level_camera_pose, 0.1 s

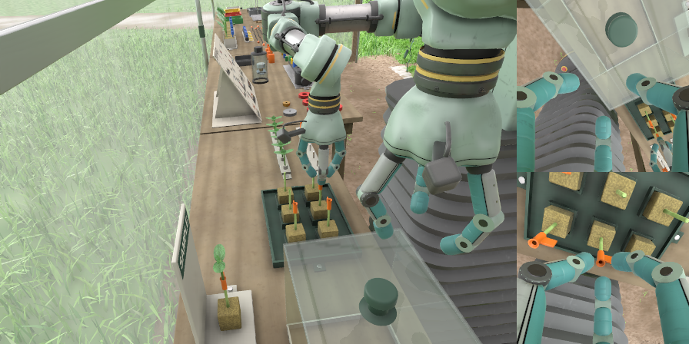R 108 405 615, 0 100 0, 9 0 100, 21, tips 0 -19 147, 16 9 147, -16 9 147. L 153 250 274, 0 100 0, -100 0 -9, 54, tips 0 35 147, 30 -18 147, -31 -17 147. Base. Camera 539, -4 54 84, 100 7 0
R527601404500600500509500600021t500500500i500500500m500500500 L538563318500600500400500491054t500500500i500500500m500500500 B500500500

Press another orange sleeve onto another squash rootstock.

R527597413500600500527500596021m500500499
